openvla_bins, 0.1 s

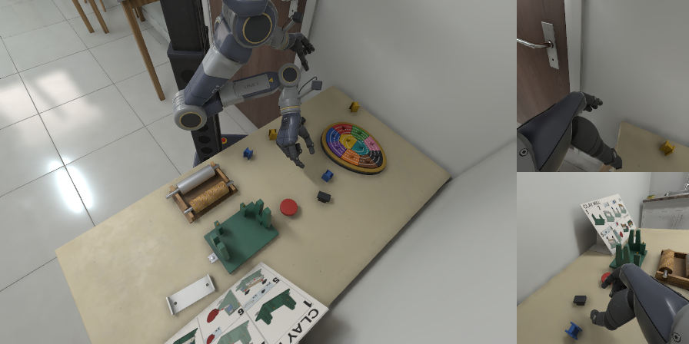R 144 -44 727, 55 72 42, -57 70 -44, 30, tips 15 16 124, 15 78 125, 6 43 74, -10 40 66, -21 39 59. L 193 -436 926, 66 53 54, -26 83 -50, 96, tips 15 12 123, 21 -106 124, 4 -106 125, -13 -107 122, -28 -104 102. Base. Camera 1522, 5 -50 -87

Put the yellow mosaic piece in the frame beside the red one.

done
